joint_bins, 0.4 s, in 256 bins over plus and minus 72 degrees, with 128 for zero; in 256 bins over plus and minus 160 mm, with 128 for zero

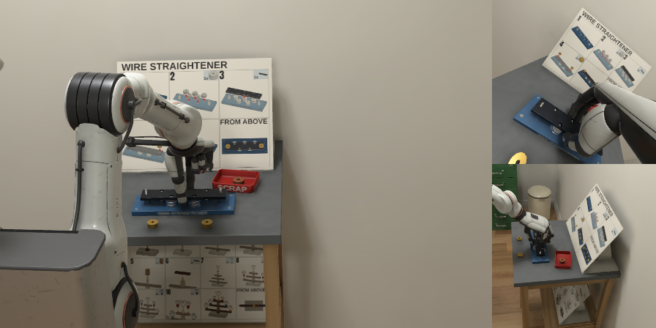R joints 7 12 112 20 21 -38, 679 -23 46, 6 2 -100, 100 7 6, 36, tips 21 37 176, 33 94 178, 8 95 177, -14 60 80, -31 59 72. Torso joints 362. Camera -1057 -428 994, 89 13 -45, 12 -99 -4

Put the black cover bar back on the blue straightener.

128 128 128 127 128 129 74 127 109 132 129 138 130 128 137 130 128 128 128 128 128 128 128
